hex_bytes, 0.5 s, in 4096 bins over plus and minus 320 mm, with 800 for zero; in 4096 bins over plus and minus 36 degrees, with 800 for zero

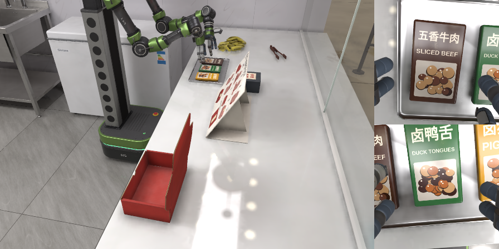R 93 768 1762, 20 98 -5, -22 0 -98, 93, tips 0 -55 146, 12 55 147, -12 55 147. L 158 768 1864, 20 98 -5, -24 0 -97, 93, tips 0 55 146, 12 -54 146, -12 -54 146. Base. Camera 1661, -1 60 80, 100 1 0

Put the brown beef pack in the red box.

7C77FD9428027757E14288008008008008008008008008007CE8079417F777481A436800800800800800800800800800800800800
